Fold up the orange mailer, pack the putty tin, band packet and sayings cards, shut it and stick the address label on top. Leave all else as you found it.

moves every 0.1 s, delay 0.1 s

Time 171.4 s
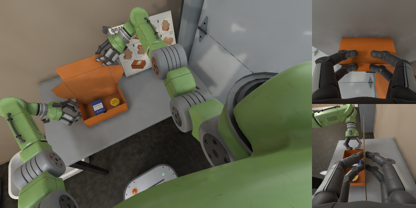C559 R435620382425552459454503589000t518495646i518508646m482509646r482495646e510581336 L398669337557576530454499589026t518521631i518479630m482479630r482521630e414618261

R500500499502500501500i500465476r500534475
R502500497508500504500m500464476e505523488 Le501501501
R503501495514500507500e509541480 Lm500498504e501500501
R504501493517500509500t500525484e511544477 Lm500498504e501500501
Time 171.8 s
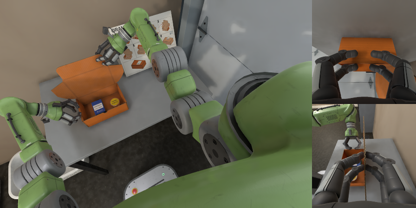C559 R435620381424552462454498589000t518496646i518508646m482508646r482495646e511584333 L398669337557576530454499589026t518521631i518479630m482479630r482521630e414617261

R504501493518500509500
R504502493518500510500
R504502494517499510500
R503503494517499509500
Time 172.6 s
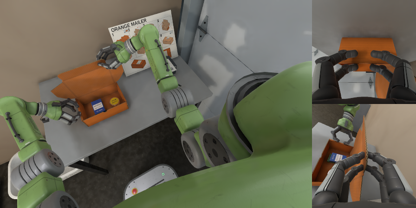C559 R438620376410543488463443573000t519497645i518509646m482506645r482494646e521611313 L398668338557576530454499589026t518521631i518479630m482480631r482522631e413616262

R503507496518500509500 Lm500496504
R503507496518500509500
R502508496518500509500
R502508497518500510500
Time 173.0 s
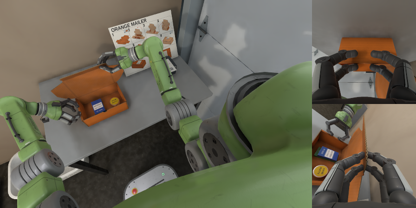C559 R439622375406534497470425559000t519497645i518509646m482506645r482494646e523618307 L397668338557576530454499589026t518521631i518479630m482479631r482522631e413616262

R502509498518500509500 Lr500503503
R502509498518500509500
R501510498518500509500 Lr500503502
R501510499518500509500 Lm500496503
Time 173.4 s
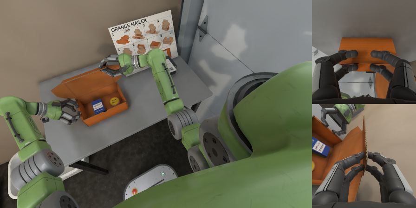C559 R439624373402520504483408535000t519497645i518509646m482506645r482494646e526626299 L397668338557576530454499589026t518521631i518479630m482479631r482521631e413616262

R501510499518500509500
R501510500518500509500
R500510500518501509500
R500510501518501509500
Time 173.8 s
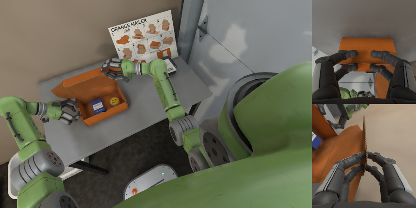C559 R440626373401507507494401513000t519497645i518509646m482506645r482494646e527629296 L397668338557576530454499589026t518521631i518479630m482479631r482521631e413616262

R500510501518500509500t499522486i500463473r500537473 Lm500496504
R500510501517500509500 Lr500503502
R500509501515501508500r500536474
R500507501509501505500t500522486i500463474r500537473
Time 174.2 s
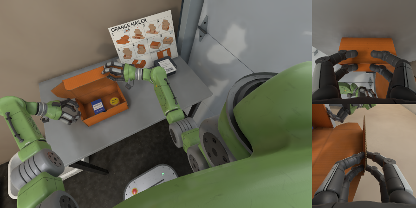C559 R440629373401492507507401488000t518497645i518509646m482507645r482494646e527633296 L397668338557577530454499589026t518521631i518479630m482479631r482521631e413616262

hold
R500503500501500500500
hold
hold
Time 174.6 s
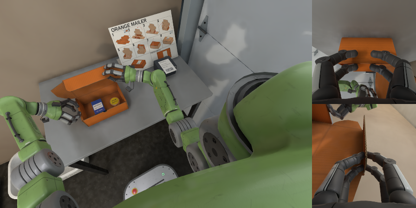C559 R440630373401487507511403480000t518497645i518509646m482507645r482494646e527633296 L397668338557576530454499589026t518521631i518479630m482479631r482521631e413616262

Rt500520488i500466477m500469480r500534477 Lm500495504
Rt500509496i500483492m500485493r500517492
Rt500499500i500500501m500500501r500501500
Ri500501500m500501500r500499500
Rt500498499i500501499m500501499r500499499 Lr500502502
Rt500498500i500500499m500501499r500498500
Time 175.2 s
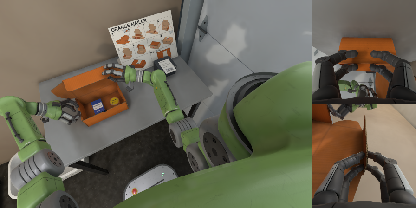C559 R440630373401487507511403479002t519496645i518514647m482510647r482493646e527634296 L397668338557577530454499589026t518521631i518479630m482479631r482521631e413616262

R499502500t500496500i500501499m500502499r500496500
Rt500488501i500506499m500509499r500490500
Rt500486501i500510499m500513499r500488500
Ri500508499m500511500
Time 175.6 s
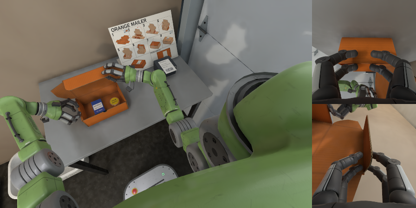C559 R440630373401487507511403479018t519487646i518521647m482515646r482487646e527633296 L397668338557577530454499589026t518521631i518479630m482479631r482521631e413616262

Ri500505499m500504501
Rt500498500
R499501500499500500500i500498499
R500496500491500495500i500495499
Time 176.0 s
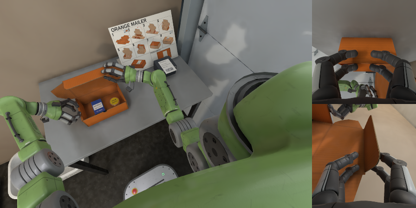C559 R440630373401487507511403480035t519479646i518531646m482522646r482480646e527633296 L397668338557577530454499589026t518521631i518479630m482479631r482521631e413616262

R502491500479500488500i500494499m500499500
R504486500471500484500i500493500 Lr500503501
R506485500468500483500i500493500
R512485501473500486500i500494500
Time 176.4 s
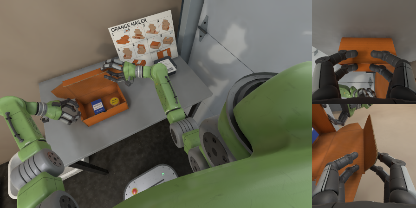C559 R441626373401509507492402516030t519479646i518525646m482521646r482479646e528630296 L397668338557576530454499589026t518521631i518479630m482479630r482521631e413616262

R520486502480500489500i500497500
R525486503485499492500i500500501
R526486503488499493500
R527489506498496491500i500501500 L498502496r500502502
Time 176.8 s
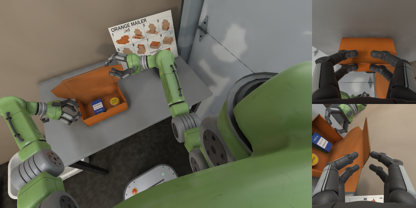C559 R449622374403522504481409538028t519479646i518523647m482521646r482479646e529626298 L397668337557576530454499589026t518521631i518479630m482479630r482521630e413616262

R528493510513491488500i500499500 L493493493
R527496513524488486500i500498499 L488483490501500500500m500495503
R525498513529486486500i500498500 L485473487503500499500m500500499r500499499
R524498512531486487500 L483466481505501498500m500503497r500498499
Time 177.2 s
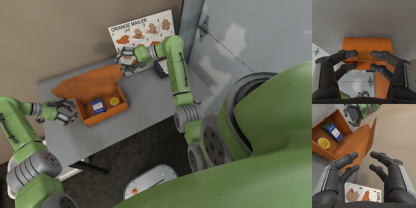C560 R463620378409541499459409510027t519479646i518522646m482521646r482479646e532619306 L394662333557576531454499589026t518521631i518479630m482475634r482523632e413614258

R523499511531485488500 L482461476507501497500m500504497r500498499
R518501511531484491500e500493510 L482459473509501496500r500499499e489489485
R511503511530481493500e499492516 L481459474509501495500
R503506510528478496500 L480462488507500494500
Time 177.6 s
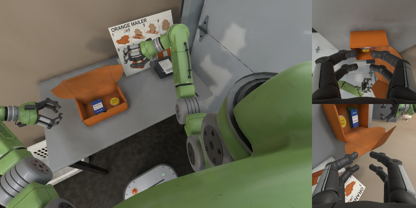C559 R469621382415552500451419467026t519479646i518521647m482521646r482479646e532617311 L387648325560570538454491588026t518521631i518479630m482478631r482521631e410611254

R498507510527476498500 L480466507504498494500
R494508509526475500500 L483475527499496494500
R491508509525474501500 L487483542496494495500
R490508508524474502500 L490489549494494496500
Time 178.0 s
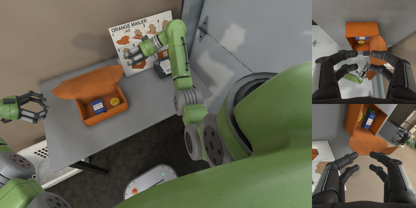C559 R468625387418556489472445421026t519479646i518521647m482521646r482479646e530614321 L379636333564564543449494586026t518521631i518479630m482479631r482521631e400600259

R490507507524474502500 L490490549494494497500
R490507506524473502500 L493492535496495499500
R489507506524473502500 L497495515498496500500
R490507506524474503500
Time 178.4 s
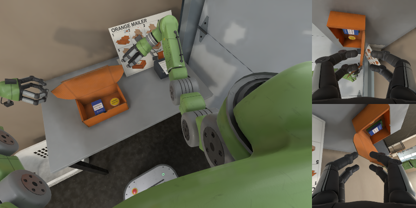C560 R464628389422559479504471404026t519479646i518521647m482521646r482479646e528610327 L376633347564564542444502583026t518521631i518479630m482479631r482521631e394590269

R490506505523474502500
R493504503517481501500
R496501502
R500501500503498500500
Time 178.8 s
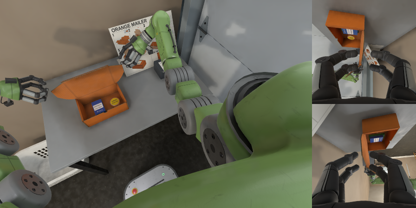C560 R460631392428564472535497406026t519479646i518521647m482521646r482479646e523603334 L376633348564564543443502582026t518521631i518479630m482479631r482521631e394590270

R501499499501500500500
hold
hold
hold
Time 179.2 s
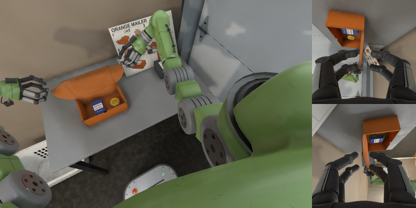C560 R460631392428564472535499406026t519479646i518521647m482521646r482479646e523603334 L376633348564564543443502582026t518521631i518479630m482479631r482521631e394590270

hold
R501499498
R502499497 L502499498
hold
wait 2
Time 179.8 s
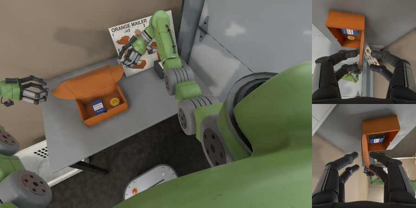C560 R460631391428564472535498406026t519479646i518521647m482521646r482479646e523603334 L376633348564564543443502582026t518521631i518479630m482479631r482521631e394591269

R494505494503499501500e497501495 L509506501503499502500e508508498
R487510490505499502500 L517513503505498503500e516521493
R485513489504499502500e496506493 L520515505e516523496
R486513492e494508495 L516513507e506511501
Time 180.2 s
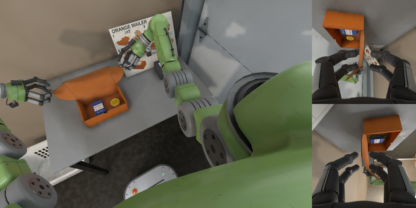C560 R457636389428564474536503407026t519479646i518521647m482521646r482479646e521607331 L380638349561564546442497581026t518521631i518479630m482479631r482521631e400599267

R486511494e495503500 L514512509501500500500e506508505
R487511495e494505498 L513513508e503506503
R492507496e496501499 L509507505e504505503
L504501501
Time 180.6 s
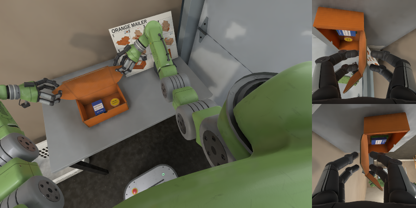C560 R451640387428564474536503407026t519479646i518521647m482521646r482479646e519609329 L385643352561564547442496581026t518521631i518479630m482479631r482521631e402601268

hold
hold
hold
hold
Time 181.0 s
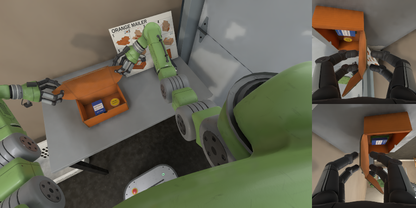C560 R451640387427564474536504407026t519479646i518521647m482521646r482479646e519609329 L385643353561564547442496581026t518521631i518479630m482479631r482521631e402601269

Rt500504500i500495500m500495500r500504500 Lt500496500i500505500m500505500r500495500
hold
Rt500504500i500495500m500495500 Lt500496500i500505500m500505500r500495500
Rt500504500i500495500m500495500r500504500 Lt500497500i500505500m500505500r500495500
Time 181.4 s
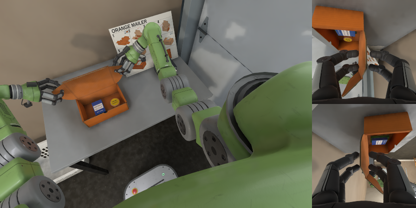C560 R451640387427564474536504407020t519482646i518518647m482518647r482482646e519609329 L385643353561564547442496581020t518518631i518482631m482482631r482518631e402601268

Rt500504500i500495500m500495500r500504500 Lt500497500i500505500m500505500r500495500
Rt500504500i500495500m500495500r500504500 Lt500497500i500505500m500505500r500495500
Rt500504500i500495500m500495500r500504500 Lt500496500i500505500m500505500r500495500
Rt500504500i500495500m500495500r500504500 Lt500496500i500505500m500505500r500495500
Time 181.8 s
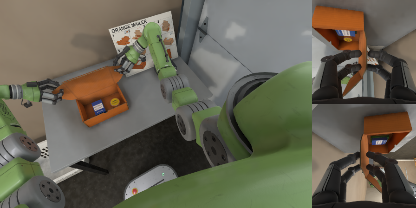C560 R451640387427564474536504407010t519487646i518513647m482512647r482486646e519609329 L385643353561564547442496581011t518515631i518488631m482487631r482513631e402601268

Rt500504500i500495500m500495500r500504500 Lt500496500i500505500m500505500r500495500
Rt500502500i500495500m500495500r500504500 Lt500496500i500505500m500505500r500495500
Rt500499500i500496500m500499500r500504500 Lt500498500i500504500m500500499r500500499
Rr500504501 Lt500495496i500508495m500510494r500491494
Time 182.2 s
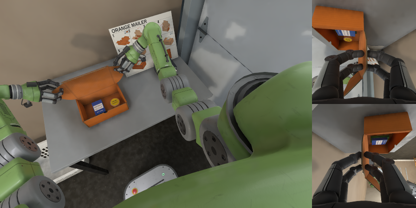C560 R451640387427564474536504407001t519490647i518507647m482508647r482490646e519609329 L385643353561564547442496581001t518510631i518493631m482492632r482508631e402601268

Rt500506498i500492496m500491496r500506497 Lt500489491i500516487m500518486r500482486
Rt500517492i500478487m500476487r500521488 Lt500485488i500522481m500524481r500476481
Rt500525486i500466476m500464476r500533477 Lm500523482r500477482
Rt500527484i500464473m500462473r500536475 Lt500487490i500522482
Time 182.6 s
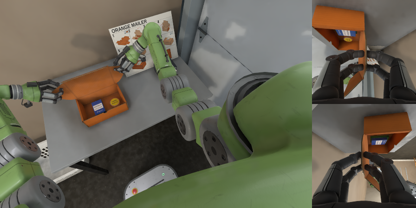C560 R451640387427564474536504407000t519491646i518505646m482506647r482492646e519609329 L385643353561564547442496581000t518508629i518494630m482493630r482508630e402601268

R502499497500504500500m500463474 L501499497500496500500
R503499494500512501500i500465474m500464474 L503499495500488500500
R504499491500518501500 L505499493501482500500
R505498489500519501500 L506499492501480500500
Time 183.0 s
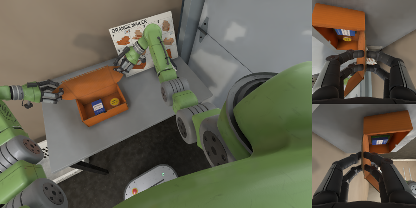C560 R451641386426564480529504404000t519492646i518504646m482505646r482493646e520612325 L386643352558564551436497577000t518508629i518494630m482494630r482508630e405605265

R504499489500519501500 L506499492501479500500
R503499491499520501500 L506499494501479499500
R502500492499520501500 L506500495501480499500
R501500491499520501500 L505500496501480499500
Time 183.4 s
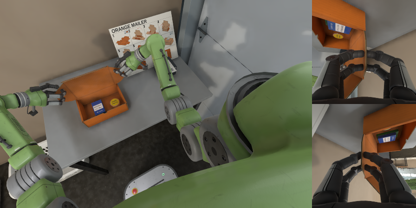C559 R451640383422563501502504400000t518492646i518504646m482506646r482493646e523623313 L387643351541563566417496556000t518508630i518494630m482493630r482508630e415617256

R500500490499520501500 L506500495501479499500
R500499490500520501500 L507499495501479499500
R500499491500520502500i500465475r500534476 L507499495501480499500
R500499491500520502500 L506499496501480499500
